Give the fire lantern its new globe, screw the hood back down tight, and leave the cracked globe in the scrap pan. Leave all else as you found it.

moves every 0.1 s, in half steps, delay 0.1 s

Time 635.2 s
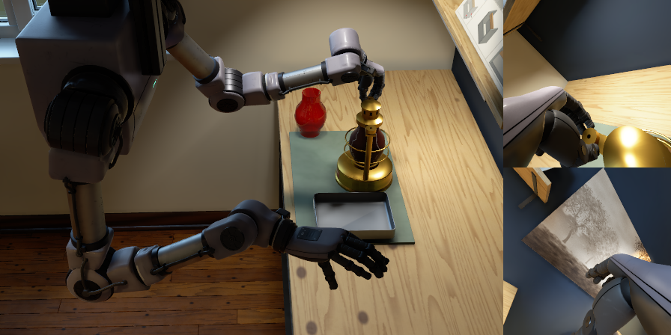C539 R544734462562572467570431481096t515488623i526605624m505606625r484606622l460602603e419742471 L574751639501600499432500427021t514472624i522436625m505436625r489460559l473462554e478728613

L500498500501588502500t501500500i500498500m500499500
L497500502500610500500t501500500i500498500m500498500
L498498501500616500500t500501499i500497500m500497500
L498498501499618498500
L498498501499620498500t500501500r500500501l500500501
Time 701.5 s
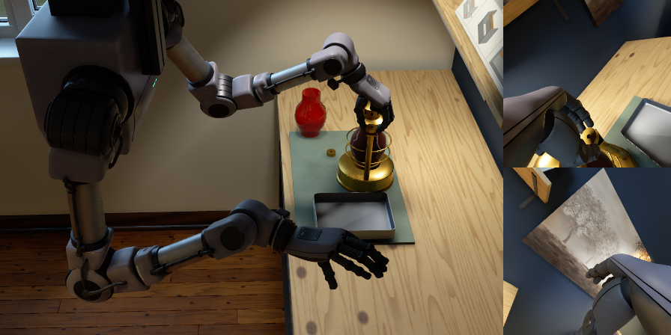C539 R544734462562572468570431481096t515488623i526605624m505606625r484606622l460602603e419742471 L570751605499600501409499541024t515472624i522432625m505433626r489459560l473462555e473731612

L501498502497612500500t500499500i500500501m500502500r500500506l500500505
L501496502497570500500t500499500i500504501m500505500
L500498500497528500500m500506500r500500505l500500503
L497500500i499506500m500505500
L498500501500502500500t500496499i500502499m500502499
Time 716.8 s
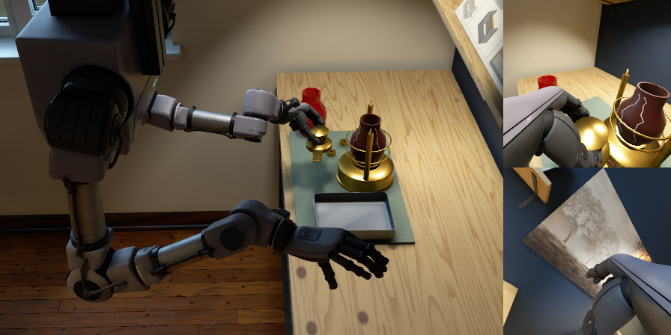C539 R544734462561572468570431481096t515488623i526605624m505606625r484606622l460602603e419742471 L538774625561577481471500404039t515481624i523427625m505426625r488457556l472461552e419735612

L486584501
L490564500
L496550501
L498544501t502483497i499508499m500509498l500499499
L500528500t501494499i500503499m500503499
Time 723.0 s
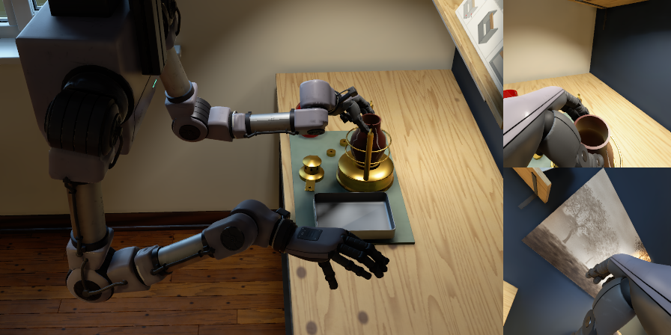C539 R544734462562572468570431481096t515488623i526605624m505606625r484606622l460602603e419742471 L572761623563576487480500402049t514486625i523422626m505421626r489460560l473462555e456739599

Lr500499498l500499498
hold
Lt502481497r500499498l500499498
L500498500
L500482500
L500462500r500499499l500499499
L503440500
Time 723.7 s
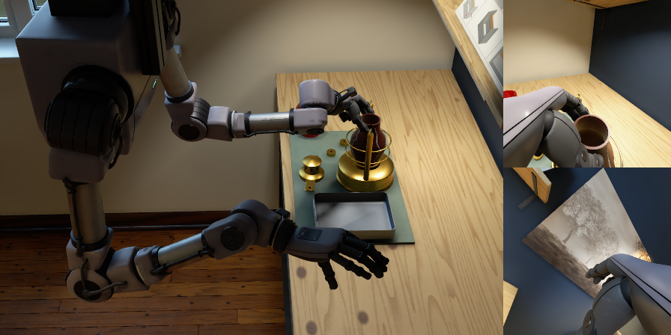C539 R544734462562572468570431481096t515488623i526605624m505606625r484606622l460602603e419742471 L572760623563577486479500402049t514486625i523423625m505421626r488458556l473461552e456739599

L503426500
L501406502
L500394500
L500384500
L496388498
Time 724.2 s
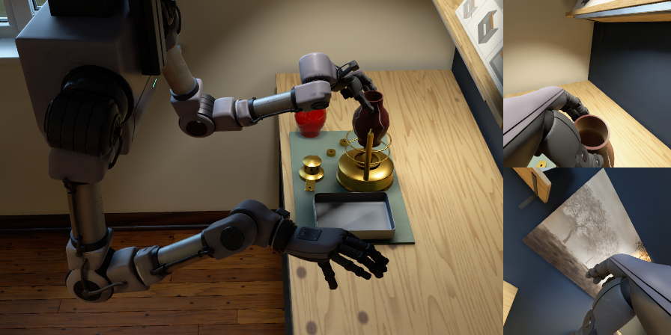C539 R544734462562572468570431481096t515488623i526605624m505606625r484606622l460602603e419742471 L572740623563576486479500402049t514486625i523423625m505421626r488457555l472460551e461738602

L477410490500508500500
L453438477500518500500
L430482463501530502500
L421516454500536500500
L427538445500540500500
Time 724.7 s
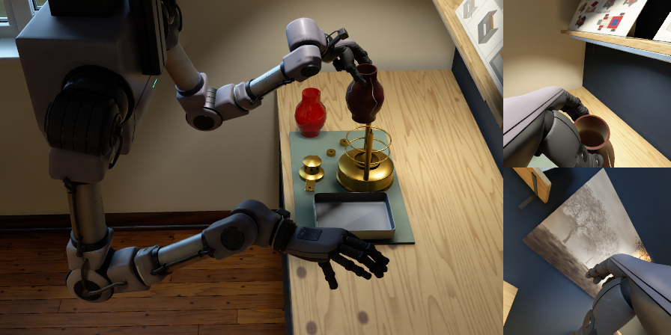C539 R544734462562572468570431481096t515488623i526605624m505606625r484606622l460602603e419742471 L563721618561576480468501405049t514486625i523423625m505421626r488457555l472460551e462736606

L440548443498540501500
L457554439498540501500
L470560440499540498500t503481497l500499500
L483568438499542498500
L497572435498542501500
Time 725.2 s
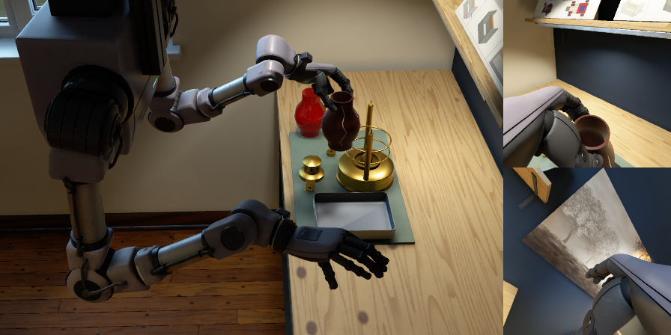C539 R544734462561572468570431481096t515488623i526605624m505606625r484606622l460602603e419742471 L549733602550577460437501422049t514486625i523423625m505422626r488457555l472460551e438739608

L515578434498540501500
L528582434499538498500
L537584435499536498500
L543578441499532498500
L543564453500526500500
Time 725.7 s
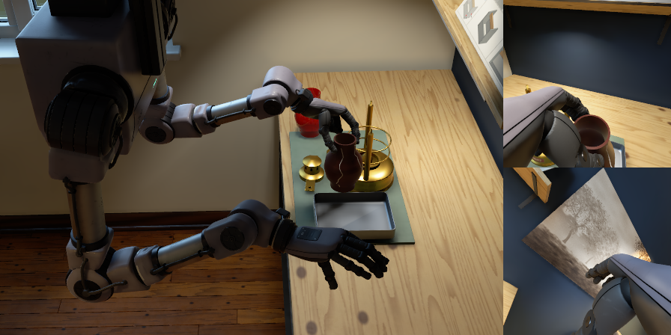C539 R544734462561572468570431481096t515488623i526605624m505606625r484606622l460602603e419742471 L552753585533577445414500448049t515486625i523423625m505422626r488457555l472459551e436741598

L537548465500520500500
L520526483
hold
L500502500
L500500500
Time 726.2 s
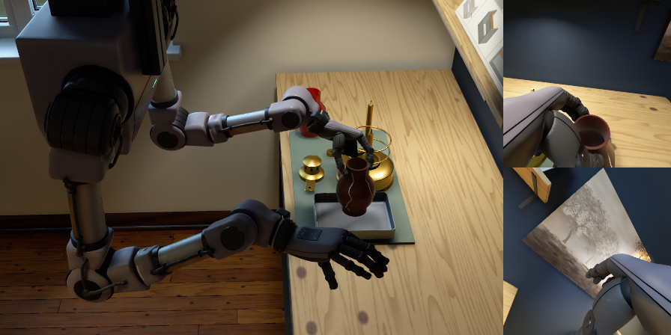C539 R544734462562572468570431481096t515488623i526605624m505606625r484606622l460602603e419742471 L559763577525577441408500461049t515486625i523422625m505422626r488457555l472459551e443742593

hold
hold
L502514499
L502526496501500502500
L501534494504500502500
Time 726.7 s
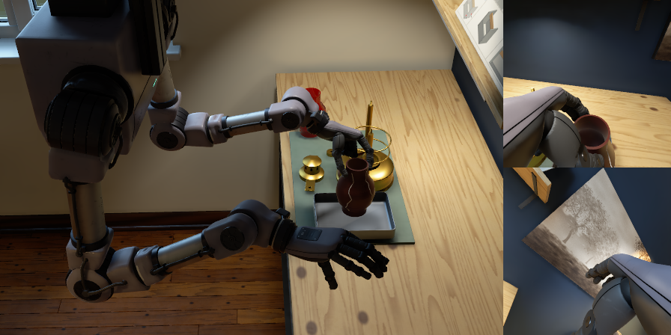C539 R544734462562572468570431481096t515488623i526605624m505606625r484606622l460602603e419742471 L559764577525577441408500461049t515486625i523422625m505422626r488457555l472459551e443742593

L502534496
L502534496504500502500
L502530496504500502500t501486498i500507499m500507498
L502520496t500495500i500502500m500502500
Lt500501500i500499500m500499500
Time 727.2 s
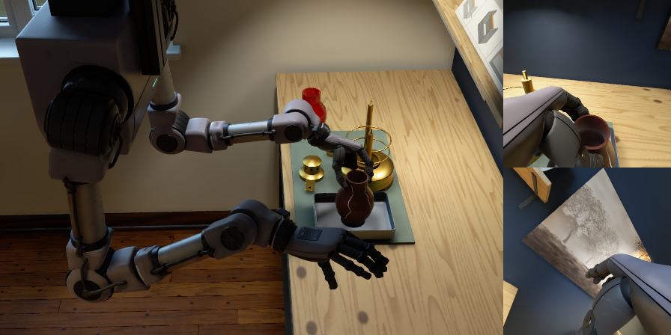C539 R544734462562572468570431481096t515488623i526605624m505606625r484606622l460602603e419742471 L559773576524579443408500461049t515486625i523422625m505422626r488457555l472459551e443742589

hold
L498502501i500499500m500499500
Lt500501500i500499500m500499500
Lt500503500i500497500m500497500
Lt500506500i501493500m500493500r500501503l500501502
Lt500506500i501492500m500492500r500503506l501502505
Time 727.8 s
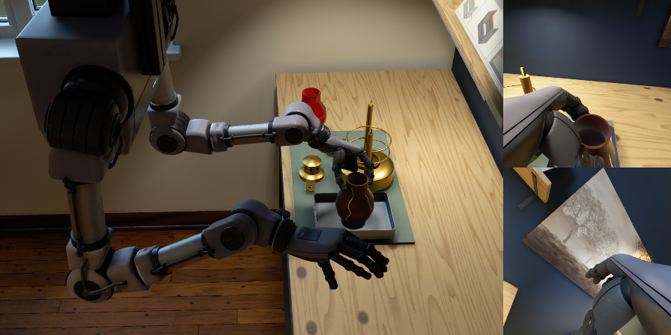C539 R544734462562572468570431481096t515488623i526605624m505606625r484606622l460602603e419742471 L559774576524579444408500461056t515490625i524419625m505418626r488457555l472459551e443742589

Lr500502507l501502506
Lr500501506l500502505
Lr500500504l500501503
Lr500500503l500500502
hold
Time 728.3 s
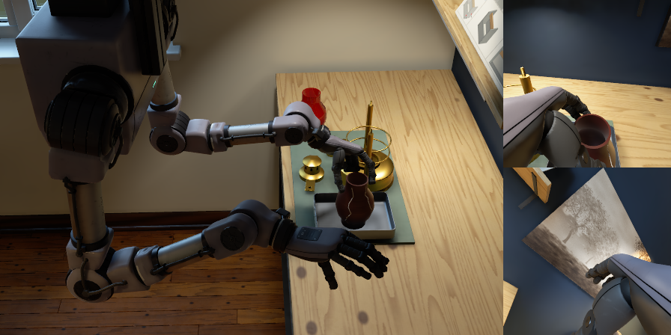C539 R544734462562572468570431481096t515488623i526605624m505606625r484606622l460602603e419742471 L559774576524579444408500461068t515495625i524412625m505411626r489460565l473462559e443742589

Ll500500501
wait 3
L500496500i500501500m500501500
L498476504t501498500
L496454511t501492500i500504500m500504499r500500499l500500499
L489438526500492500500t500499500i500501500m500501500r500501500l500500501
L478438541500484500500i500499500l500500501
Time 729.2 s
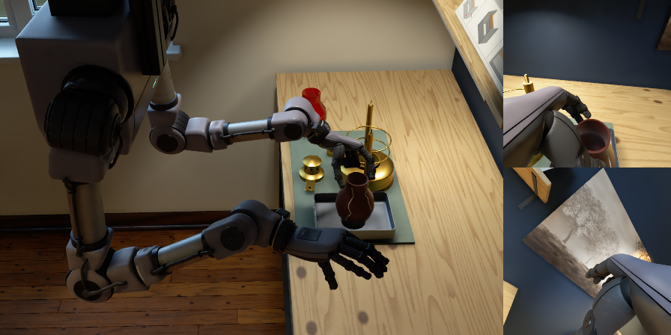C539 R544734462562572468570431481096t515488623i526605624m505606625r484606622l460602603e419742471 L559770577524579444408500461064t515493625i524414625m505413625r489459566l473462559e443742590

L469454558500474500500r500500501
L464478569499466498500
L462492576499462498500l500500499
L462496573500462500500
L464496576500460500500
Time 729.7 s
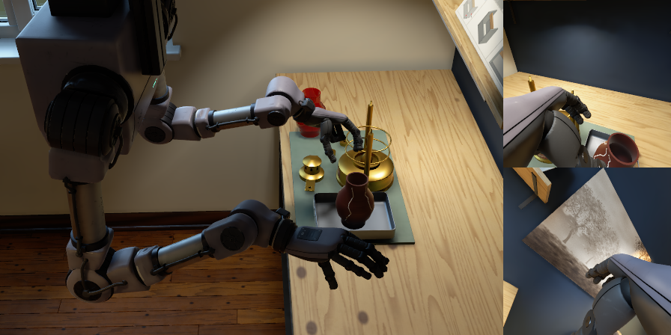C539 R544734462562572468570431481096t515488623i526605624m505606625r484606622l460602603e419742471 L551760592537579451420500440066t515494625i524413625m505413626r489460566l473462560e433741600

L466498575499460498500
L468500574500460497500
L469500573502460499500
L470500574500460500500
L473502575500460500500
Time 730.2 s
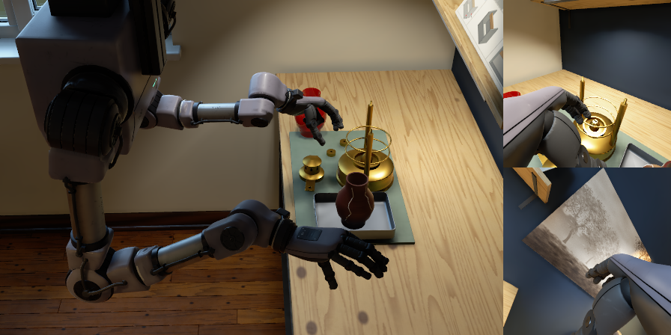C539 R544734462562572468570431481096t515488623i526605624m505606625r484606622l460602603e419742471 L543759612553578467446501416066t515494625i524413625m505413626r489460566l473462559e423737611

L473502575500460500500
L475504571500460500500
L477504572500460500500
L479504573502460499500
L479506573502462499500
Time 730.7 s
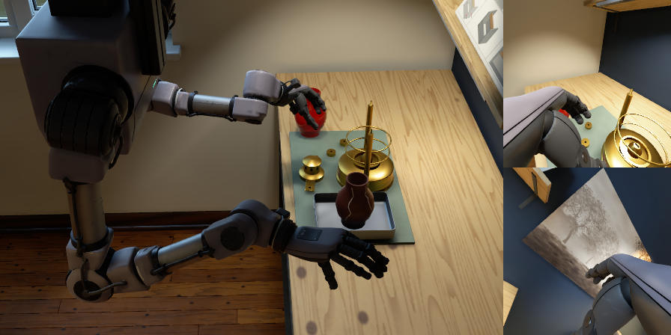C539 R544734462562572468570431481096t515488623i526605624m505606625r484606622l460602603e419742471 L537759632562578486478500402066t515494625i524413625m505413626r489460566l473462559e421731622

L481508572500460500500
L482508573500460500500
L484508572500460500500
L485508574500460500500
L487510572500460500500
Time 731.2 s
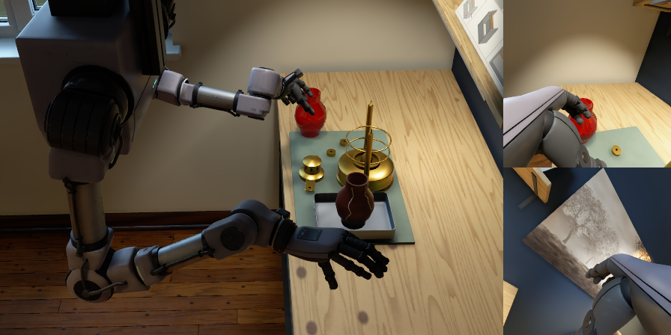C539 R544734462562572468570431481096t515488623i526605624m505606625r484606622l460602603e419742471 L532761651563577508512500401066t515494625i524413625m505413626r489460566l473462559e424727630

L490510570500460500500
L492512566500462500500
L493512565500464500500
L493510555500468500500
L497504532502480499500
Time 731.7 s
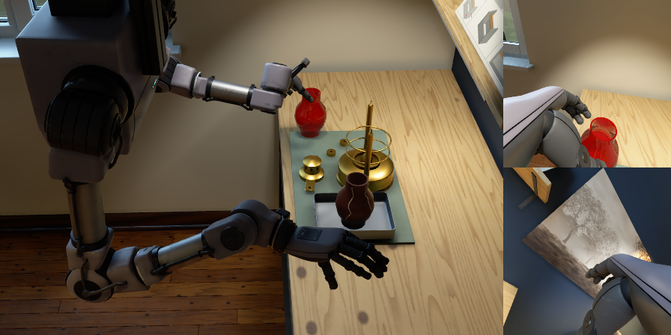C539 R544734462562572468570431481096t515488623i526605624m505606625r484606622l460602603e419742471 L529764670557577529545500411066t515494625i524413625m505413626r489460566l473462559e432726635

L498502511
hold
hold
L509514506
L520526510
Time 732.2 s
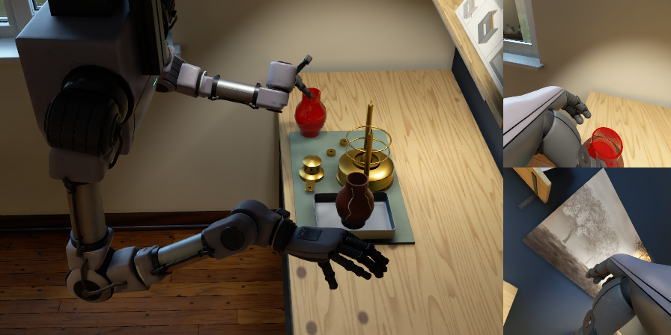C539 R544734462562572468570431481096t515488623i526605624m505606625r484606622l460602603e419742471 L529764675555576534553500415066t515494625i524413625m505413626r489460566l473462559e435726635

L527534513
L527534513
L524536515
L521530512
L513520508
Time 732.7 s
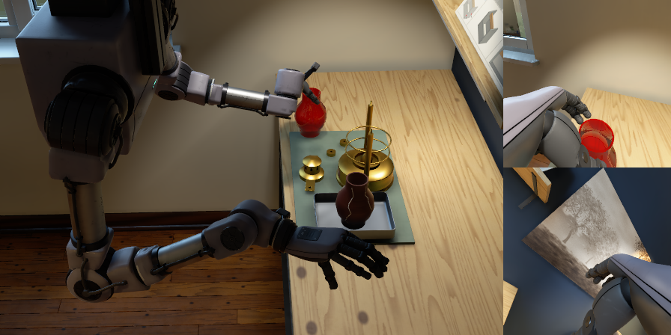C539 R544734462562572468570431481096t515488623i526605624m505606625r484606622l460602603e419742471 L534772678555576534553500415066t515494625i524413625m505413626r489460566l473462559e441729630

hold
hold
Lt500499500i500502500m500502500
Lt500496500i500505500m500505500
Lt500493500i499508500m500508500
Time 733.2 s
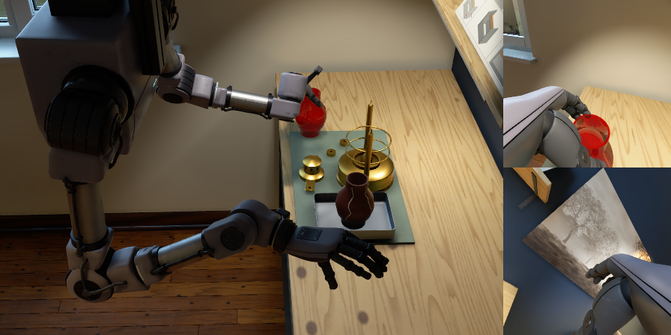C539 R544734462562572468570431481096t515488623i526605624m505606625r484606622l460602603e419742471 L536775679555576534553500415065t515494625i524413625m505413626r489460566l473462559e444730628

Lt500490500i499510500m500510500
Lt500489500i499511500
Lt500502500i500501500m500500499
Lt501495499i500501499m500503498r500500499
Lt501488498i500505499m500507498r500500497l500500498
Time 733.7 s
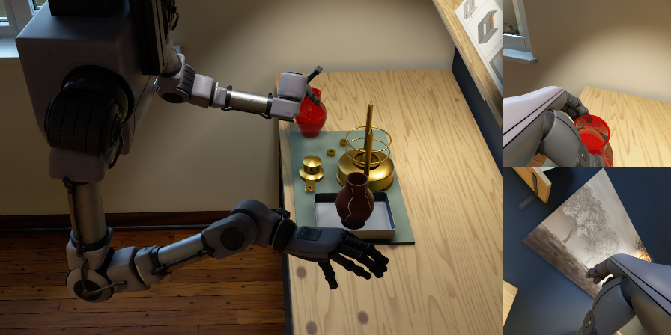C539 R544734462562572468570431481096t515488623i526605624m505606625r484606622l460602603e419742471 L536775679555576534553500415051t515488625i523422626m505421626r489460566l473462559e443730628

Lt501482497i499508499m500509498
L500500500500498500500r500500497l500500497
Lt501483498i499510499m500511498r500500497
Lr500500497l500500498
L500500500500502500500i499509499r500500497l500500498
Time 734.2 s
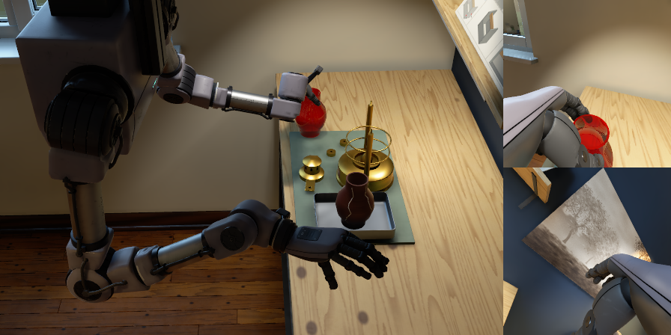C539 R544734462562572468570431481096t515488623i526605624m505606625r484606622l460602603e419742471 L536775679555576535553500415048t515486624i523423625m505421625r489460562l473462556e444730628

hold
Lr500499497l500499498
hold
hold
L500478497r500499499l500499498
L501454494498502501500
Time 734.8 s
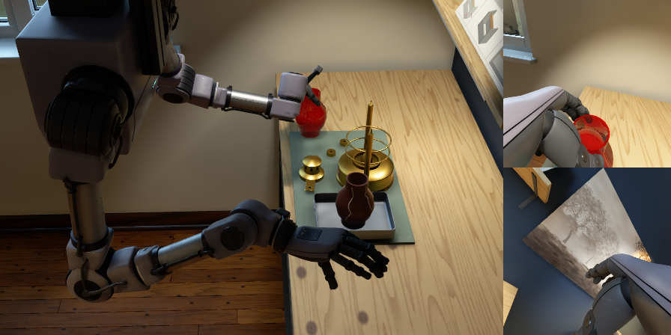C539 R544734462562572468570431481096t515488623i526605624m505606625r484606622l460602603e419742471 L536775679555576534553500415048t515486624i523423625m505422625r488459557l473461553e444730628

L505432486498506501500
L508426477497510502500
L515420456494516502500
L522414439492522503500t503482497r500499499l500499499
L530414430492526503500
